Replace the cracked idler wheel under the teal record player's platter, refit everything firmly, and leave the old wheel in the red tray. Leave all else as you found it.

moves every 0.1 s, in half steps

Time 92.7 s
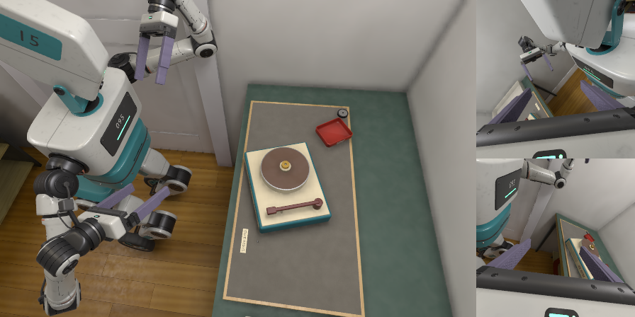C560 R428679330544546577588461473128e365714265 L430641394474562426433544560128e460670468

hold
R500496500 L500496500
R500488500e500488500 L500488500e500488500
R500476500e499476502 L500476500e500476500
R500464500e499464502 L500464500e500464500
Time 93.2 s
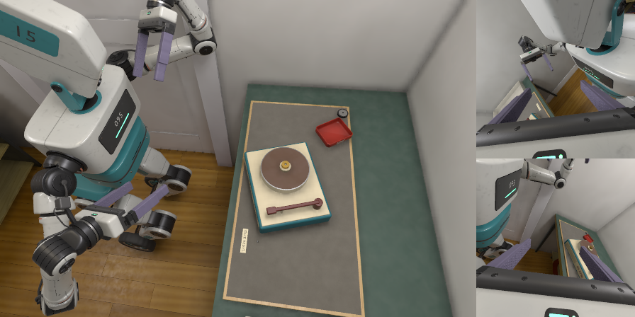C560 R428675330544546577588461473128e365711265 L430637394474562426433544560128e460667468

R500454500e501454498 L500454500e500454500
R500446500e502446494 L500446500e499446497
R500452500e502450496 L500452500e499452497
R500458500e500458500 L500458500e500460500
R500460500e499462502 L500460500e500460500
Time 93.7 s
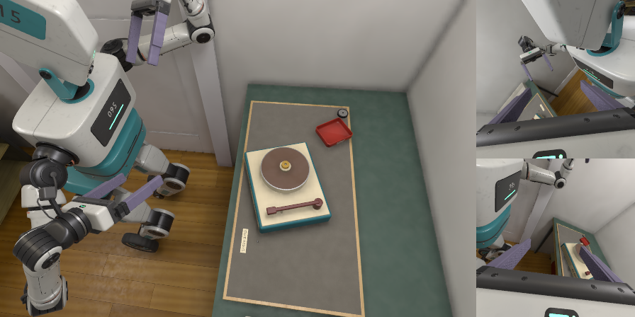C560 R428662330544547577588462473128e366697264 L430624394474562426433544560128e460654468

R500460500e499460502 L500460500e500460500
R500460500e500460500 L500460500e499460502
R500460500e500460500 L500460500e500460500
R500460500e500460500 L500460500e500460500
R500460500e500462500 L500462500e500462500
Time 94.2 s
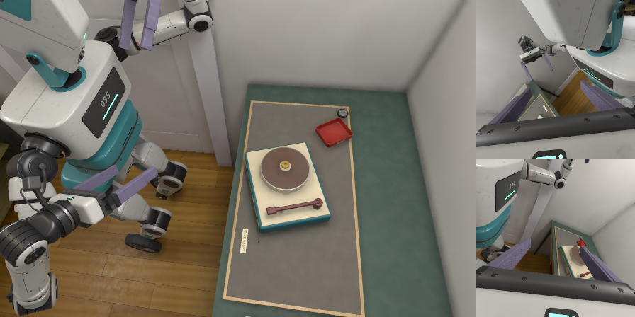C560 R428650330544546577588461473128e366686264 L430613394474562426433544560128e460642468

R500460500e500462500 L500462500e500462500
R500462500e500462500 L500460500e500460500
R500464500e499464502 L500464500e500464500
R500464500e499464502 L500464500e501464503
R500468500e500468504 L500466500e501466503
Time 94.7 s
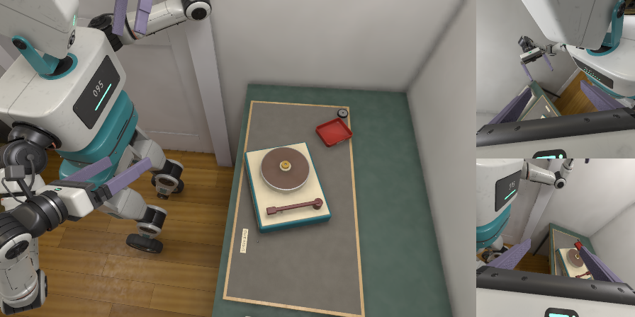C560 R428640330544546577588461473128e365675264 L430602394474562426433544560128e460632468

R500476500e500478504 L500476500e501476503
L500490500
hold
hold
hold
hold
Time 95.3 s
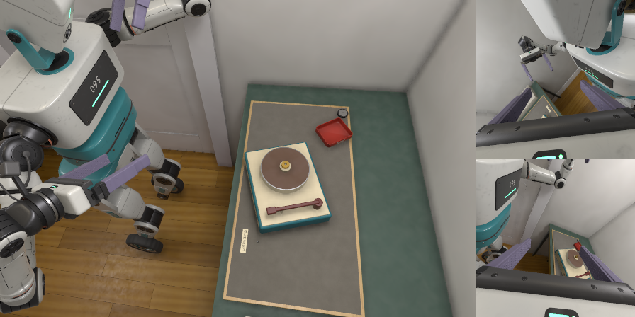C560 R428638330544546577588461473128e366673265 L430600394474562426433544560128e460629468

hold
B501500495
B502500484
B504500470
L499500497 B506500457
B508500447
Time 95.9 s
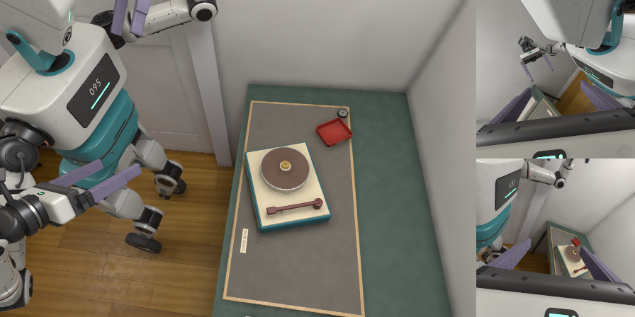C560 R424638324550546573586461466128e356673265 L431600387468562428438544565128e467629459

R498500499 L501500498 B509499438
R498500499 B510499432
L499500497 B511499428
B511500427
B510500428
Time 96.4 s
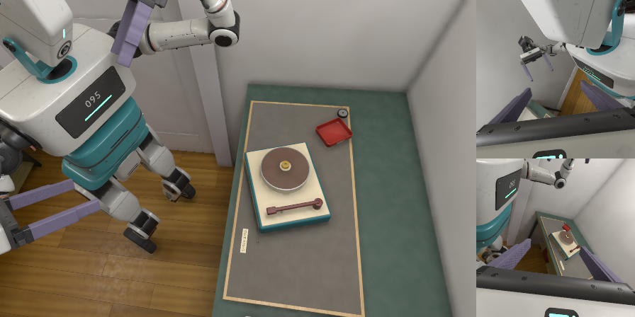C560 R408638307567546558574461445128e327673268 L431600367450562439458544579128e485629427

B510499432
B509499439
B508499448
B506500459
B504500471
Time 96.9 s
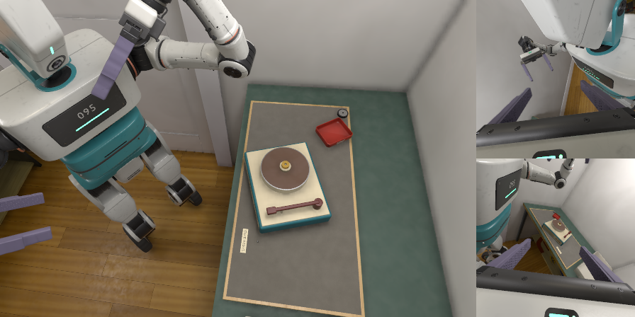C560 R391638297578546541560461430128e304673277 L427600350438562452476543587128e493629397

B502500484
R502500501 L501498503 B504500495
B514500500
B529500501
B543500500
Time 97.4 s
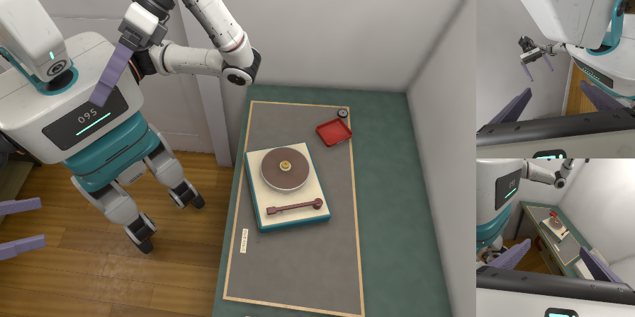C560 R393638293580546539558461428128e305673274 L430600345437562453479544587128e498628389

B552500500
R503500499 B553500500
B548500500
B538500500
B523500500
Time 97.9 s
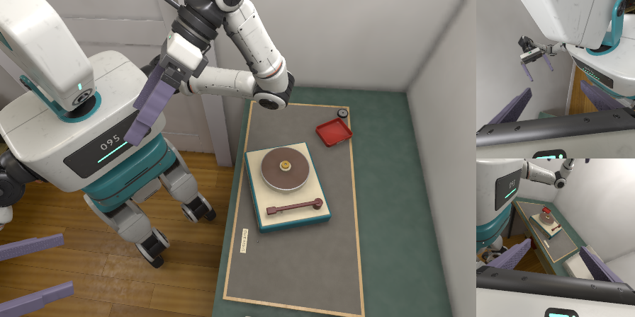C560 R412638272579547539558462428128e323673254 L449600324436562454478543587128e516628369

hold
hold
hold
hold
hold
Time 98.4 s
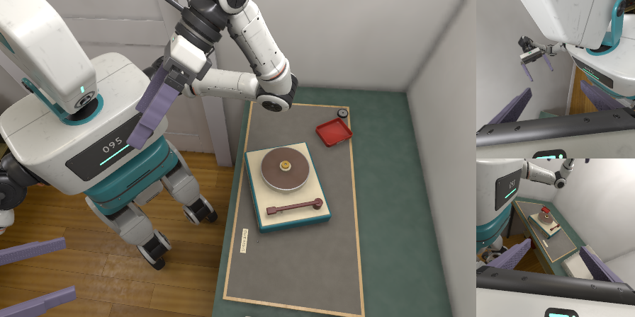C560 R413638271579546539558461428128e324673253 L450600323437562453478544587128e517628368

hold
hold
hold
L509506495501498498500
L524520484500494496500
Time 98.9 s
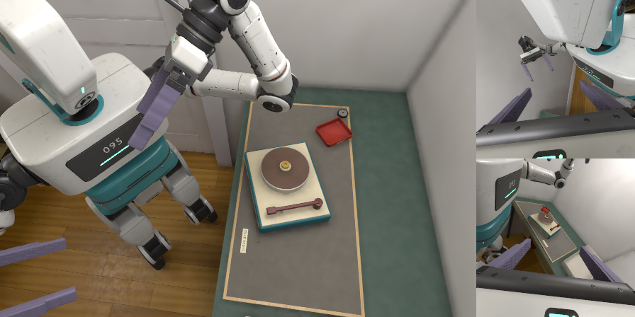C560 R413638271579546539558461428128e324673253 L451601323437562453478544587128e517629368

L544538473501488494500e515520531
L567556466502482490500e520524548
L590576463505480485500e522532560
L608598467507478479500e521536568
L623620479513476475500e519538582
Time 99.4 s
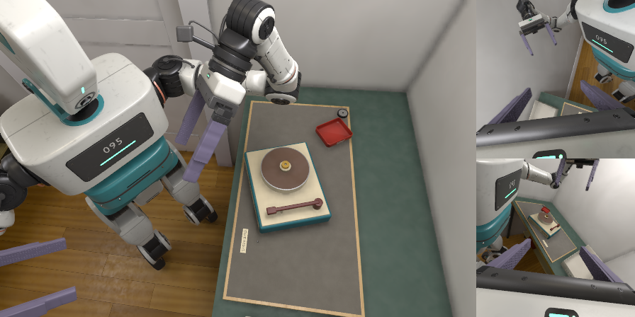C560 R413638271579546539558461428128e324673253 L471619314453570446470544584128e522637381

L632638497518478473500e513538591
L637650521522480470500e506534596
L637658547528482471500e499530602
L627660573532486471500e491524601
L613654595536492472500e484516596
